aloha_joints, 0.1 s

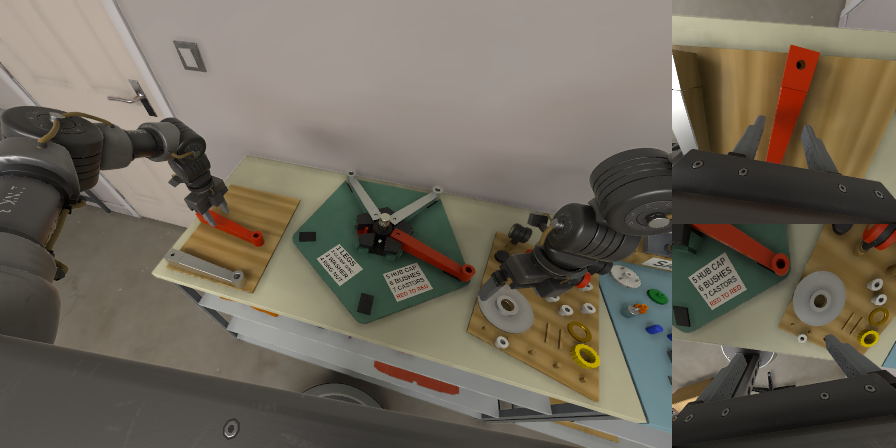R joints -62 139 40 131 -53 -3 155, 400 -311 204, 0 0 -100, 26 -97 0, 110. L joints 87 39 -124 60 -57 15 9, 590 467 74, 0 0 -100, 96 -29 0, 51. Torso joints 843. Base. Head 9 52. Camera 124 12 712, 61 10 -79, 16 -99 0
[1.511, 0.679, -2.161, 1.041, -0.992, 0.258, 0.165, 0.46, -1.077, 2.432, 0.699, 2.287, -0.931, -0.044, 2.709, 1.00, 0.843, 0.000, 0.000, 0.000, 0.161, 0.907]

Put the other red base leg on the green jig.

[1.476, 0.658, -2.166, 0.994, -0.967, 0.271, 0.146, 0.46, -1.077, 2.433, 0.699, 2.286, -0.931, -0.043, 2.708, 1.00, 0.843, 0.000, 0.000, 0.000, 0.161, 0.907]
